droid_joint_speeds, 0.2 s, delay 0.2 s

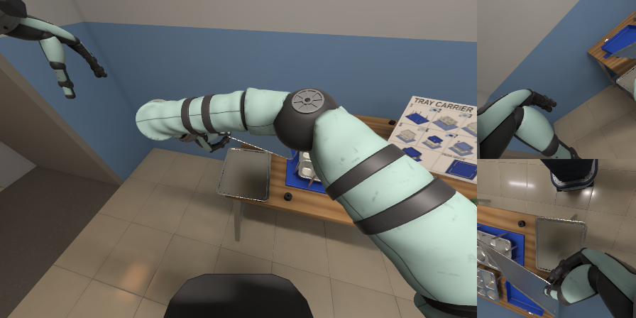R joints 113 2 -91 61 125 -135 -2, 510 36 289, 62 -78 -13, -8 10 -99, 0, tips 14 32 104, 19 42 103, 4 45 103. L joints 0 142 21 101 142 -63 46, 466 313 469, 0 0 -100, -100 0 0, 81, tips 13 10 103, 18 -89 104, 3 -90 105. Torso joints 261. Base. Head 0 42. Camera 131 3 606, 67 0 -75, 0 -100 0

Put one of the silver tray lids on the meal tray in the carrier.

[0.01, -0.01, -0.01, 0.00, 0.00, -0.01, 0.01, 1.00, 0.000, 0.000, 0.000, 0.000, 0.000, 0.000, 0.000, 0.000, 0.000, 0.01, 0.00, 0.00, 0.01, 0.00, 0.00, 0.00, 0.00, 0.000, 0.000, 0.000, 0.000, 0.000, 0.000, 0.000, 0.000, 0.000, 0.000, 0.000, 0.000, 0.00, 0.00, 0.00]
